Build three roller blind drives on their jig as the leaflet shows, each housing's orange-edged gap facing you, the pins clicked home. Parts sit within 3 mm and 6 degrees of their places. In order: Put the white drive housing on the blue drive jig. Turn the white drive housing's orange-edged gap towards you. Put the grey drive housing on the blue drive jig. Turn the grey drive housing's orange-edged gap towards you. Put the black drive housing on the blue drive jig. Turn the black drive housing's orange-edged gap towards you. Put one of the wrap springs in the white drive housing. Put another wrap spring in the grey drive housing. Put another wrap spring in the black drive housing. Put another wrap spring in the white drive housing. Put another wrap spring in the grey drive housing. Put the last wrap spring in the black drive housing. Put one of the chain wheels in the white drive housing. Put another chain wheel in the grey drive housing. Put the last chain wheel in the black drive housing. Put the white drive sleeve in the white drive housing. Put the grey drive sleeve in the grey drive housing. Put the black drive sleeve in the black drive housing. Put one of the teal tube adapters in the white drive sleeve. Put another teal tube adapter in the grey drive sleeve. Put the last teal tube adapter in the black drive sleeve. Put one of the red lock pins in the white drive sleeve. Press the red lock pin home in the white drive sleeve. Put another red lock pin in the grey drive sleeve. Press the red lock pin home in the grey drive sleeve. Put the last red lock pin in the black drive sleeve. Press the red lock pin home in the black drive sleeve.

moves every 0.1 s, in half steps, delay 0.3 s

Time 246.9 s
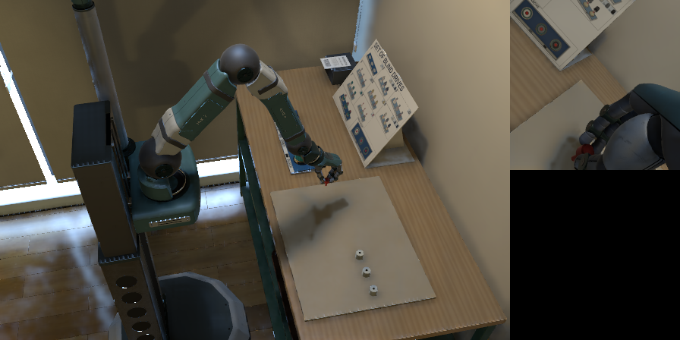C546 R560824552500600499594501535009t516535624i523559625m506559625e494694524

R464504616501476502500
R462506617500476500500
R464508607502478499500
R470510593502482499500
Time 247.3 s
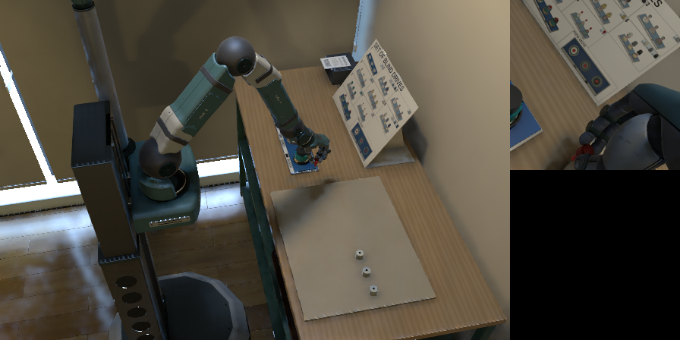C546 R553825575500600500586500551009t516535624i523558625m506559625e492696535

R478512569500486500500
R484514544500492500500
R490512525
R495506512502498499500
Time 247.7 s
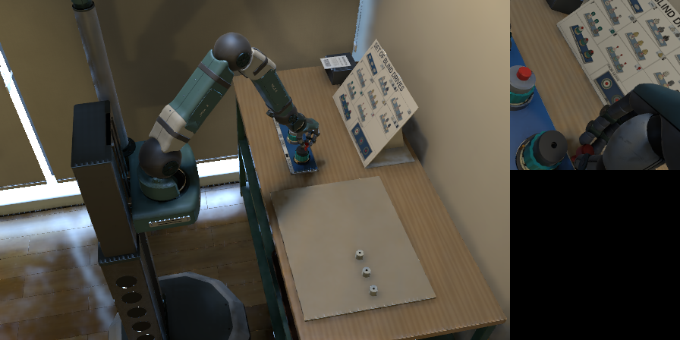C546 R547827594500600499578500562009t516535624i523558625m506559625e490700544

hold
hold
hold
R500504500
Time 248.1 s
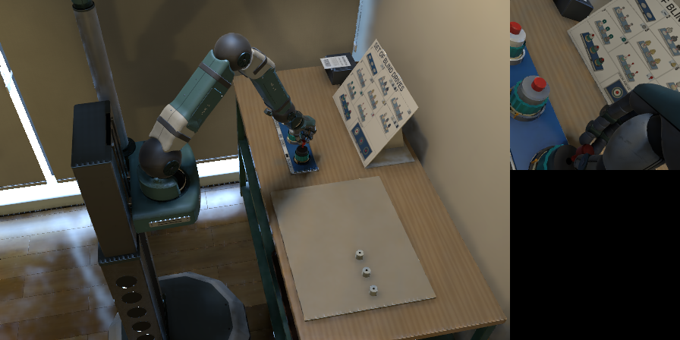C546 R546829597500600500577500564009t516535624i523558625m506559625e490701546

R501508497t499514495m500492496
R501512497
R499512498
R500510500
R500508500
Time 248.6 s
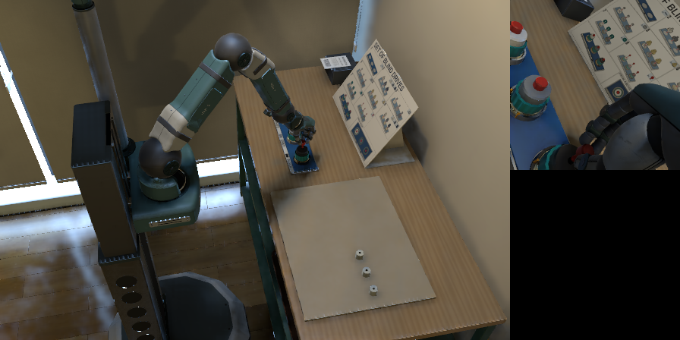C546 R546830597500600500577500564009t515534624i523558625m507559625e491702546

R500508500
R499508498
Ri499493498
hold
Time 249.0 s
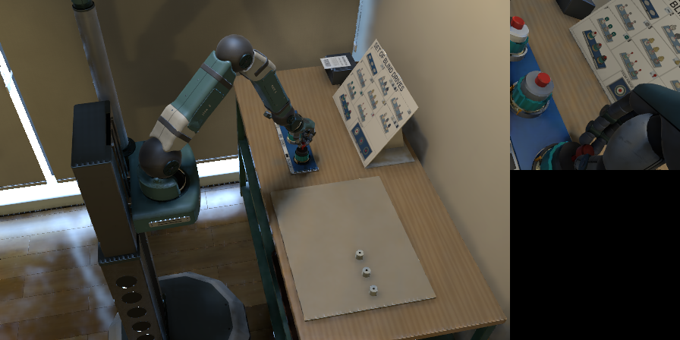C546 R546832597500600500577500564009t515534624i523558625m507559625e491704547

R500504500
hold
Rt500518494i499492497m499491496
R499508498t502526490i498488496m499487494
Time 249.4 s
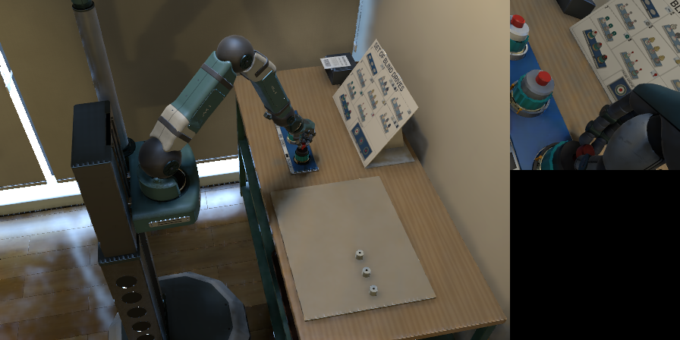C546 R546833597501600500577499564009t515534624i524558625m507559625e491704547

R499512498t502527489i498488495
R499518498m499486493
R497522499i497488495m498486493
R497522499
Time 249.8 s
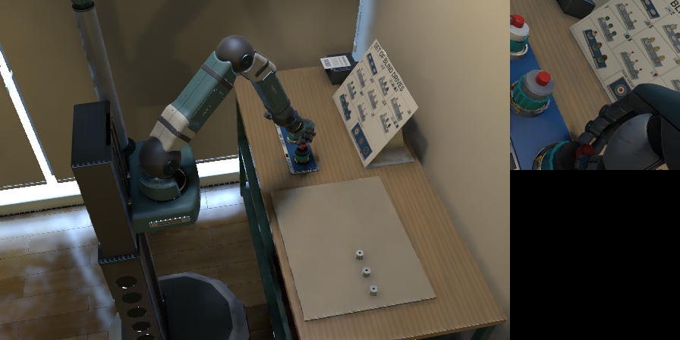C546 R546833597501600500577499564008t515535624i524557625m507559625e492704547

R497526499
hold
Rt504527488i497488495m500487494
R500506500
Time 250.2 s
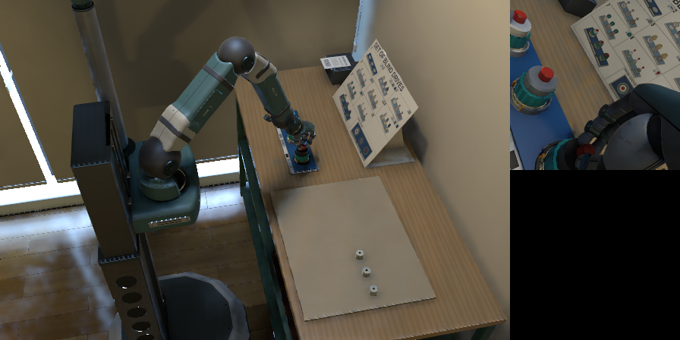C546 R545835597501600500577499564008t514535624i524557625m506559625e493706548

R500498500
hold
R499498498
hold
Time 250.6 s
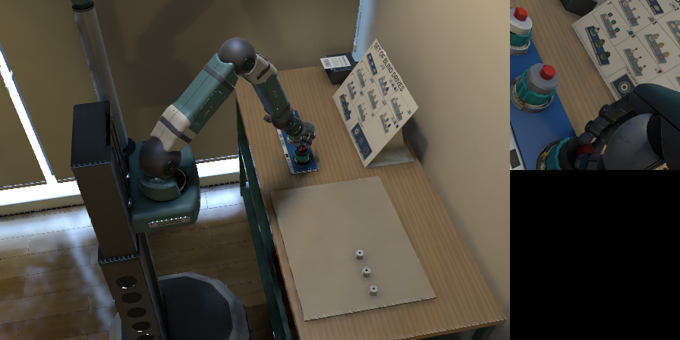C546 R546836597500600500577500564008t515535624i524557625m507559625e493706548

hold
Rt502520492i498490496m498489495
Rt501507498i499497499m499496499
Rt500499500i500501500m500501500
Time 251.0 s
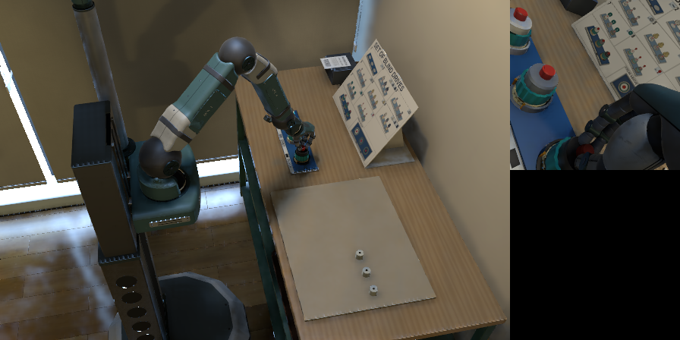C546 R546836596501600500577500564008t515535624i524558625m507559625e493706548

Rt500497500i500503500m501503500
R500500500t500496500i500505500m501505500
Rt500489500i501512500m500512500
Ri499511500m500510500
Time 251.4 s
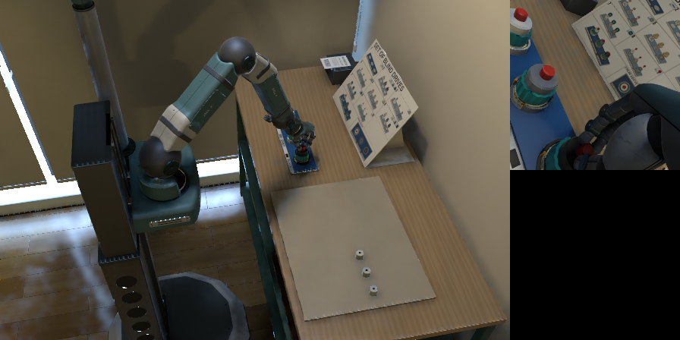C546 R545836596500600500577500564012t515533624i525560625m507561625e493706548

Rt500494500i499507500m499506500
Ri499501500m499501500
hold
Rm500499500
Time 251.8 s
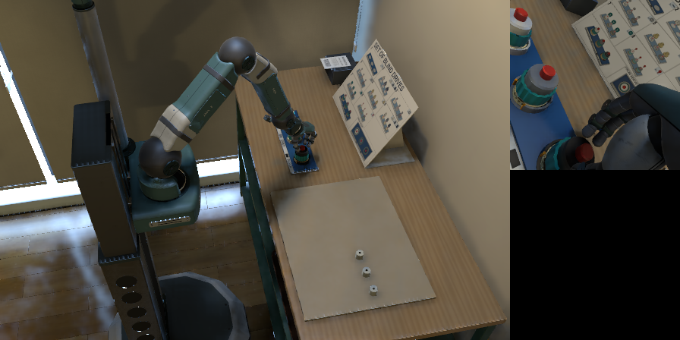C546 R545836597500600500577500564033t515523624i524571625m507571625e493706548

R500494500
R500488500
R500482500
R500476500
R497466499
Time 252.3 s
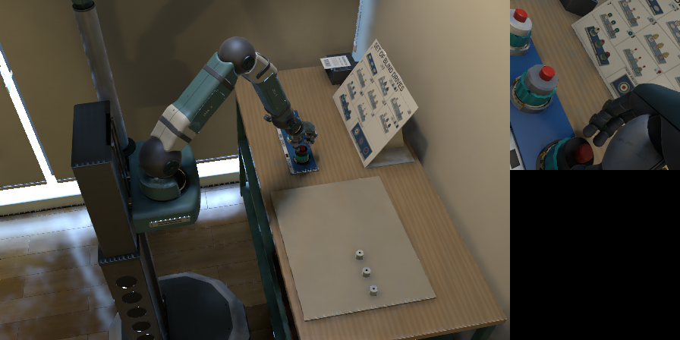C546 R545835597500600500577500564032t515523624i524570625m506571625e492705548

R496452496
R484432486
R472424476
R465432470
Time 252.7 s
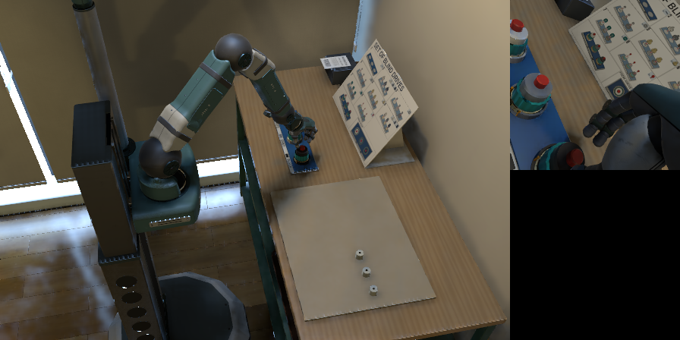C546 R545827596500600500577500564032t515523624i524570625m506571625e489700545

R465452470
R472472476499502503500
R482484482
R491492491
